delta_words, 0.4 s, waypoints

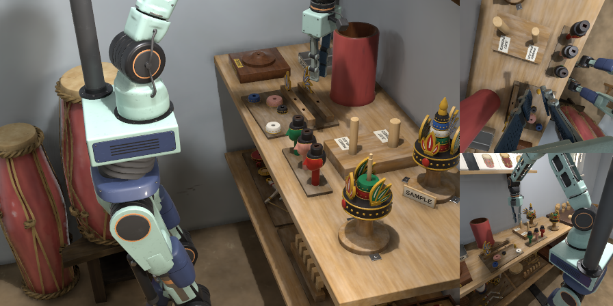R 208 815 1629, -2 100 2, -67 0 -74, 24. Base. Camera 1045, -2 55 83, 100 4 0

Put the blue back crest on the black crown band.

R left 3 down 33 away 144 cw 16 B500500500
